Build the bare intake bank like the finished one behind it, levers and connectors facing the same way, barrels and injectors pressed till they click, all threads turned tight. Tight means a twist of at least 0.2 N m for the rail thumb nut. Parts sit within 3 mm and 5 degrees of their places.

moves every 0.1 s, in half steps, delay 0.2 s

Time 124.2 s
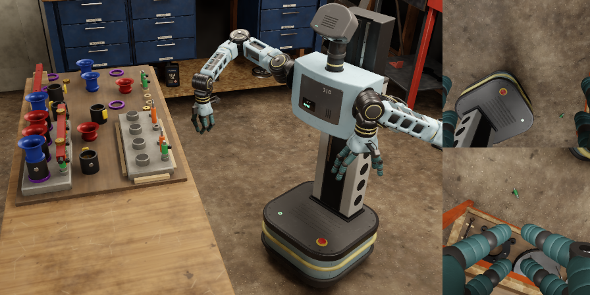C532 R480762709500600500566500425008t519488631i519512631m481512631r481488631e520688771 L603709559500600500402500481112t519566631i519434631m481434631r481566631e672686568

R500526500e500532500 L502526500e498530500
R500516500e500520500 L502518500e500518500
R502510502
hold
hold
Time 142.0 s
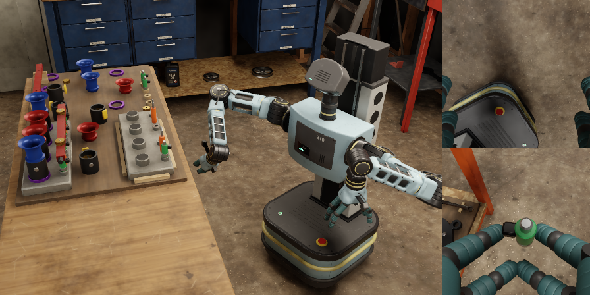C532 R479804704466574558586500550024t518483632i519522631m481507627r481494627e498736744 L603751558500600500402500481112t519566631i519434631m481434631r481566631e671729567

R502452502t500512496i501480493e500452500 L500452502e498452500
R502454500e500456498 L502454500e500456500
R500460500e498460498 L502460500e500460500
R500456500e498458498 L502456500e500458500
R500456500e498456498 L502456502e500458500
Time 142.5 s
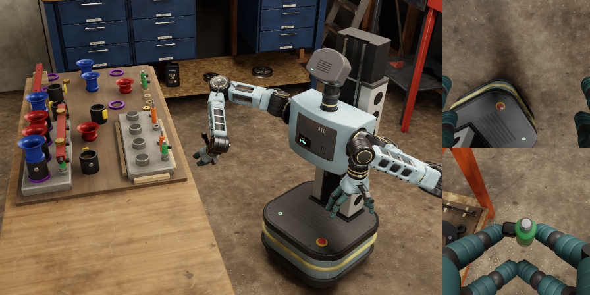C532 R479794704466574558586500550024t518483632i519522631m481507627r481494627e498726744 L603741558500600500402500481112t519566631i519434631m481434631r481566631e671720567

R502456500e500458498 L502456502e498458498
R502452500e500452500 L500452502e498454498
R500450502e500448500 L500450500e500448500
R500448502e500448500 L502448500e500448500
R500448500e500450500 L502448500e500448500
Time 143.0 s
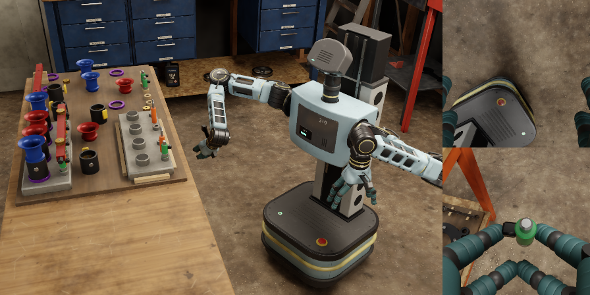C532 R479785704466574558586500550024t518483632i519522631m481507627r481494627e498717744 L603732558500600500402500481112t519566631i519434631m481434631r481566631e671710567

R502448500e500450498 L502448500e500448500
R502452500i501481493m500494498r500506498e498450498 L502452502e500450500
R502448500e500448498 L502448502e500448500
R500450500e498450498 L500450502e500450500
R500450500e500452500 L500450500e498450500
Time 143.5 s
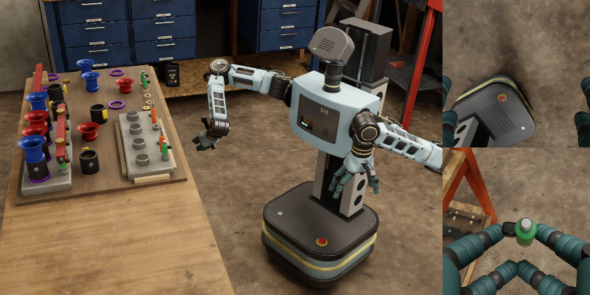C532 R479774704466574558586500550024t518483632i519522631m481507628r481494628e498706744 L603721558500600500402500481112t519566631i519434631m481434631r481566631e671699567

R500454502e500454500 L500454500e498454500
R502456502e500458500 L502456500e500458500
R502458502i501482494m500495497r500505497e500458498 L502458502e498460498
R502454500i501482494e498454498 L502454502e500454500
R500450500i501482494e498452498 L502452502e500452500
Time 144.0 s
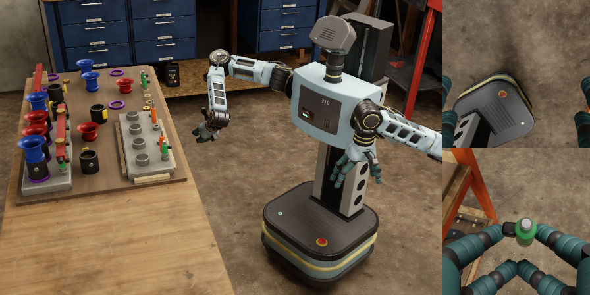C532 R479764704466574558586500550024t518483632i519522631m481507628r481494628e498697744 L603711558500600500402500481112t519566631i519434631m481434631r481566631e671690567

R500450500i501482494m500495498e500452498 L502450500e500450500
R500452500i501482494e500452500 L502452500e500452500
R502454502i501482494e500454500 L502452500e498454500
R502458500i501481494e498456498 L500456502e500456500
R502454502i501481494e500456500 L500456502e498456500
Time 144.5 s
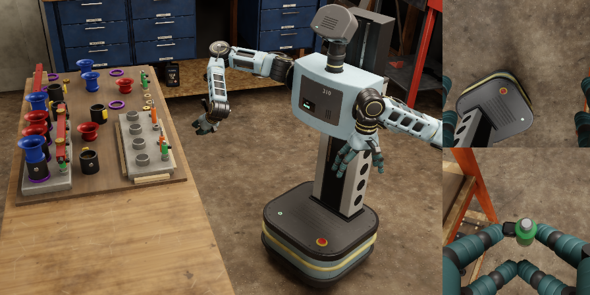C532 R479755704466574558586500550024t518483632i519523631m481507628r481494627e498686744 L603702558500600500402500481112t519566631i519434631m481434631r481566631e671680567

R502458500i501481494e498458498 L502458502e500458500
R500456500i501481494e500458500 L502456500e498458498
R500452500i501481494e498452498 L502452500e500452500
R500450502i501481494e500450500 L502450500e498450500
R502452502i501481494e500452500 L502452502e500452500
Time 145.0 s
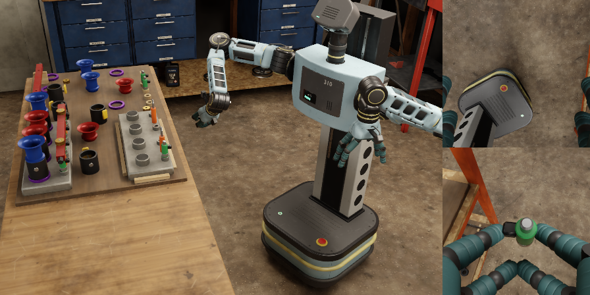C532 R479746704466574558586500550024t518483632i519523631m481507628r481494627e498677744 L603693558500600500402500481112t519566631i519434631m481434631r481566631e671671567

R502452502i501481494e500454500 L502452502e498452500
R502452500i501482494e498454498 L502452502e498452500
R502452500i501482494e498452498 L502452502e498452500
R502454500i501482494r500504498e498452498 L502454500e500454500
R502458500i501482494e498454498 L502458500e500456500
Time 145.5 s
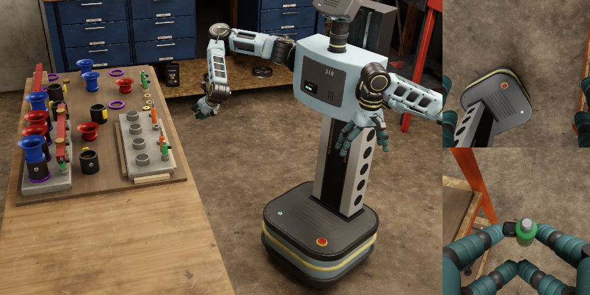C532 R479736704466574558586500550024t518483632i519523631m481507628r481494627e498667744 L603683558500600500402500481112t519566631i519434631m481434631r481566631e671661567

R500464502i501482494e499458496 L500464500e502458500
R500470502i501482494e499464496 L500472502e502464500
R500480502i501482494e498474498 L502480502e502474500
R502488500i501482494 L502488502
R502494500i501482494
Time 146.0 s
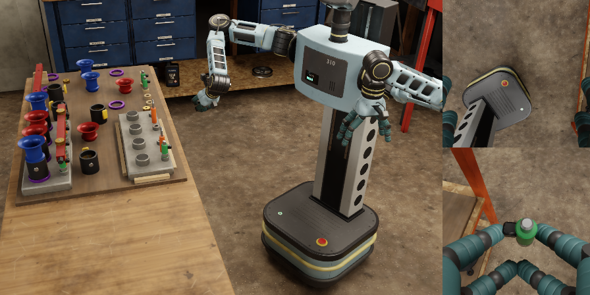C532 R479728704466574558586500550024t518483632i519523631m481507628r481494628e498659743 L603675558500600500402500481112t519566631i519434631m481434631r481566631e672652568

Ri501482494
Ri501482494
Ri501482494
Ri501482494
Ri501482494
R502496502i501482494
R502488502i501482494e500490500 L502490502e498492500
R502478500i501482494e500478498 L502478502e498480498
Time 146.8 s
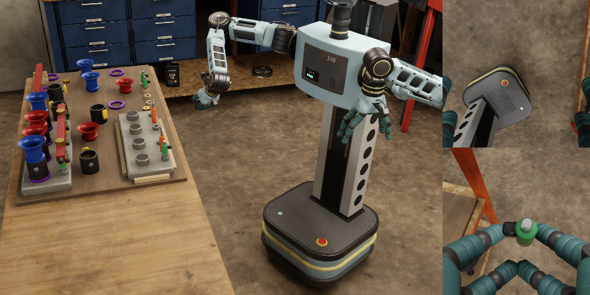C532 R479727704466574558586500550024t518483632i519523631m481507628r481494628e498658743 L603674558500600500402500481112t519566631i519434631m481434631r481566631e672652568

R500464500i502482494e498464498 L502464502e500464500
R500452500i502482494e498454498 L502452500e500452500
R502440502i502482494e500448500 L502440500e498446500
R502436502i502482494e502446502 L502436500e494444499
R502444502i502482494e500452502 L502444502e496450499
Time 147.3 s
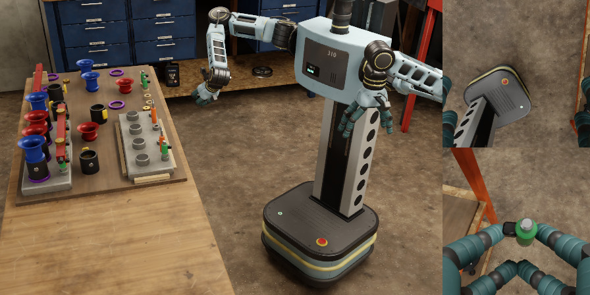C532 R479718704466574558586500550024t518483632i519523631m481507628r481494628e498651743 L603665558500600500402500481112t519566631i519434631m481434631r481566631e671645568

R502450500i502482494e500454500 L502450502e498452500
R502454500i502482494e498456498 L502452502e498454500
R500456500i502482494e498456498 L502456500e498456500
R500456502i502482494e498458498 L502456500e498456500
R502456502i502482494e500456498 L502456500e500454498
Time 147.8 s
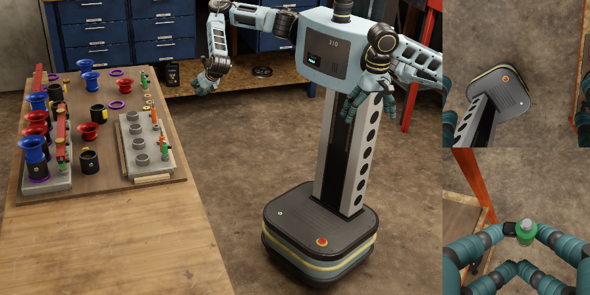C532 R479708704466574558586500550024t518483632i519523631m481507628r481494628e498641744 L603655558500600500402500481112t519566631i519434631m481434631r481566631e671635567

R502450502i502482494e498450498 L502450502e498450500
R502450500i502482494e498450498 L502450502e498450500
R502450500i502482494e500452498 L502450502e498450498
R502450500i502482494e498450498 L502450502e498450500
R502450502i502482494e500450498 L502450502e498450500
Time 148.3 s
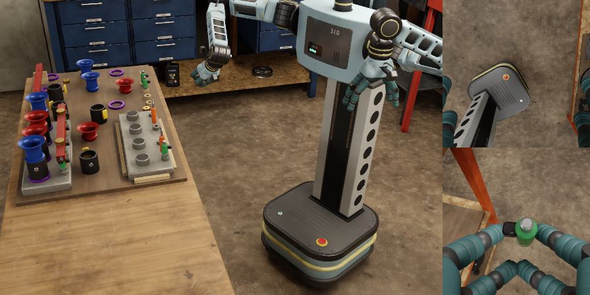C532 R479699704466574558586500550024t518483632i519523631m481507628r481494628e498631744 L603646558500600500402500481112t519566631i519434631m481434631r481566631e671625567

R500454502i502482494e498454498 L502456502e500454500
R502452502i502482494e498454498 L502452500e498452500
R502450502i502482494e498452498 L502450500e498450500
R502450500i502482494e498450498 L502450500e498450500
R502450500i502482494e498452498 L502450502e498450500
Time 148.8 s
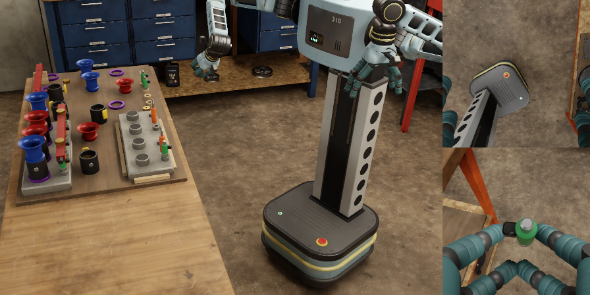C532 R479689704466574558586500550024t518483632i519523631m481507628r481494628e498621744 L603636558500600500402500481112t519566631i519434631m481434631r481566631e671614567

R502452500i502482494e498452498 L502452502e498452500
R502454502i502482494e498454498 L502454502e498452500
R500460502i502482494e499454496 L502462502e502454500
R500472502i502482494e497462495 L502472502e502464500
Ri502482494
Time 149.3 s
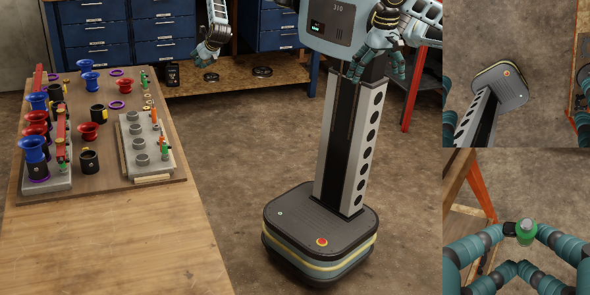C532 R479678704466574558586500550024t518483632i519523631m481507628r481494628e498611744 L603625558500600500402500481112t519566631i519434631m481434631r481566631e671604567

Ri502482494
Ri502482494
Ri502482494
Ri502482494
Ri502482494
Ri502482494
Ri502482494 B503501499
Ri502482495 B510502498
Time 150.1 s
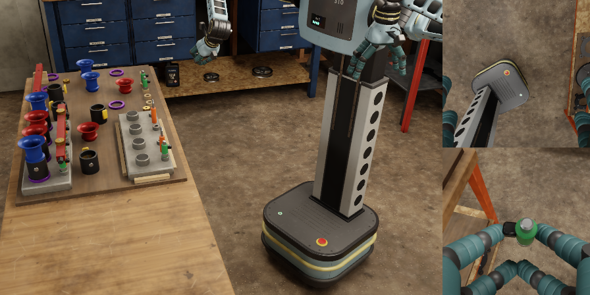C532 R479677704466574558586500550024t518483632i519523631m481507628r481494628e498608743 L603624558500600500402500481112t519566631i519434631m481434631r481566631e672602568

Ri502482495 B519503497
Ri502482494 B528505495
Ri502482494 B537507493
Ri502482494m500496498 B544508492
Ri502482494 B549509492
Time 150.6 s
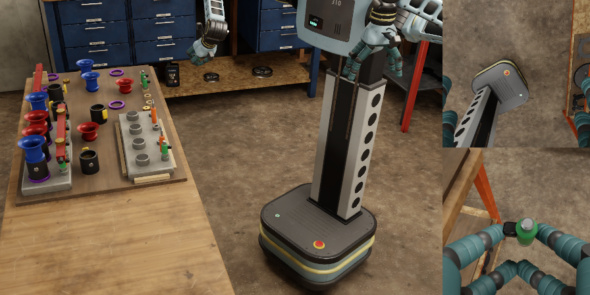C532 R472677697467574558587500549024t518483632i519523632m481507628r481494628e492608736 L594624550500600500401500483112t519566631i519434631m481434631r481566631e662602558

Rt500511496i502483494 B553510491
Ri502483494 B556510490
Ri502483494 B558510489
Ri502482494 B558510489
Ri502482494 B556510490
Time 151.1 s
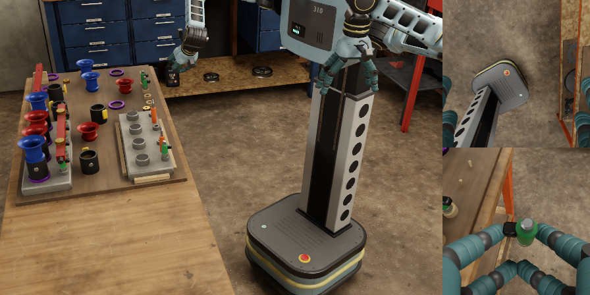C532 R454677679469574559589500546024t518483631i519523632m481507628r481494628e475608718 L571624528500600500401500486112t519566631i519434631m481434631r481566631e640602534

R504498503i502482494 B552510491
Ri502482494 B548509491
Ri502482494 B542508492
Ri502482494 B535506494
Ri502482494 B527505495
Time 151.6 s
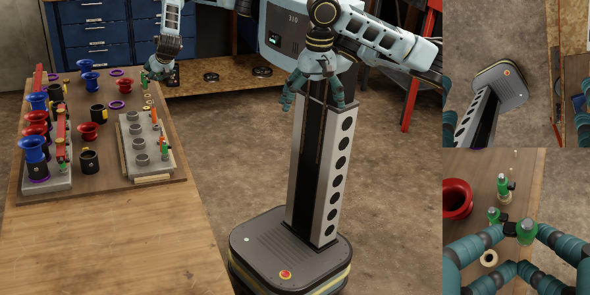C532 R437677663472574561590500543024t518483631i519523632m481507628r481494628e459608702 L548624508500600500401500490112t519566631i519434631m481434631r481566631e617602512

Ri502482494 B518503497
Ri502482494 B509502498
Ri502482494
Ri502482494
Ri502482494
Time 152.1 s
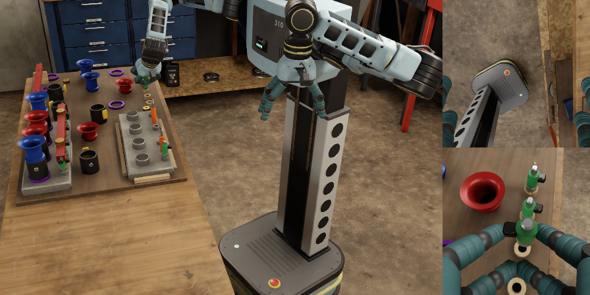C532 R431677659472574561591500542024t518483631i519523632m481507628r481494628e454608697 L540624502500600500400500491112t519566631i519434631m481434631r481566631e610602505

Ri502482494
Ri502482494
Ri502482494
Ri502482494
Ri502482494 L504498503
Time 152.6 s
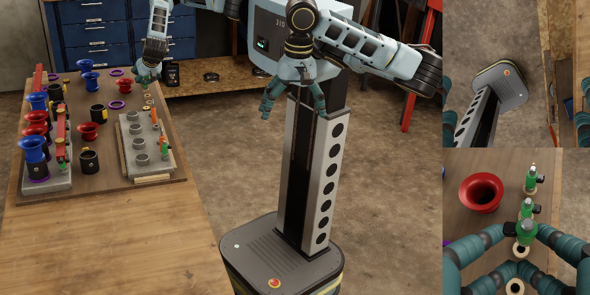C532 R431677659472574561591500542024t518483631i519523632m481507628r481494628e454608696 L540624502500600500400500491112t519566631i519434631m481434631r481566631e610602505

Ri502482494
Ri502482494
Ri502482494
Ri502482494
Ri502482494
